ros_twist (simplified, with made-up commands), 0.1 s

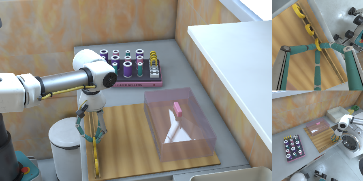R 175 -534 880, -1 0 -100, 8 100 0, 10, tips 0 -10 199, 11 7 200, -10 5 199. Base. Camera -328 -1226 1678, 58 57 -58, 71 -71 0

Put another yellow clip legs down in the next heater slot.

twist: {linear: {x: 0.015, y: 0.005, z: 0.058}, angular: {x: 0.00, y: 0.00, z: 0.00}}
gripper: {position: 0.000}
thumb: {thumb_x: 0.000, thumb_y: 0.018, thumb_z: 0.009}
index: {index_x: -0.027, index_y: -0.020, index_z: 0.000}
middle: {middle_x: 0.015, middle_y: -0.003, middle_z: -0.001}
cmd_vel: {linear: {x: 0.000, y: 0.000}, angular: {z: 0.00}}
